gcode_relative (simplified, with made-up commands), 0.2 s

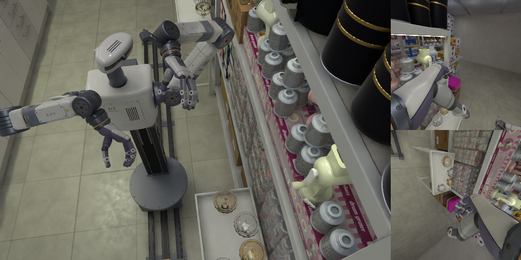R 488 30 211, 84 -12 -53, -22 82 -52, 46, tips 15 17 124, 21 77 125, 4 77 125, -12 78 122, -27 80 109. L 392 243 388, 68 -34 -65, -64 -71 -30, 96, tips 15 12 123, 21 -106 124, 4 -106 125, -13 -107 122, -28 -104 102. Base. Camera 977 284 1085, -56 2 -83, 11 99 -5

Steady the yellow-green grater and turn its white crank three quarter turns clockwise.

T1 G91 G1 X5.8 Y19.5 Z-5.0 A-2.8 B-6.6 C12.5 S45.6
T2 G91 G1 X8.5 Y-5.8 Z-2.6 A-4.6 B-3.6 C4.8 S96.0
